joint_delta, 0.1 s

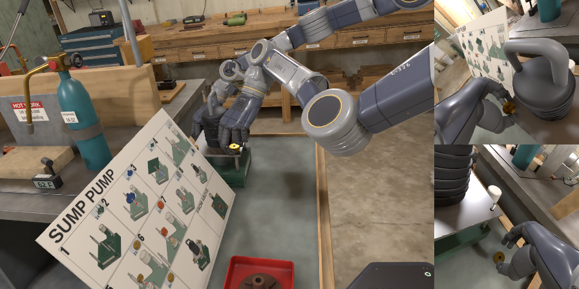R joints 41 70 -97 49 100 -38 -23, 649 -262 50, -5 11 -99, 92 39 0, 34, tips 15 22 124, 24 71 126, 6 71 125, -10 40 66, -21 39 59. L joints -17 61 -60 60 12 -108 112, 540 -61 139, 9 -6 -99, -61 -79 -1, 24, tips 15 -28 125, 24 -67 126, 6 -68 125, -10 -43 56, -22 -42 51. Torso joints 606. Base. Camera 441 638 546, 18 -85 -49, -98 -12 -15

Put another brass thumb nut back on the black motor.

R500500500499500500499501t500500500i500500500m500500500r500500499l500500500 L495505502488501506498510t500506500i500496500m500497500r500501503l500502502 B500500500
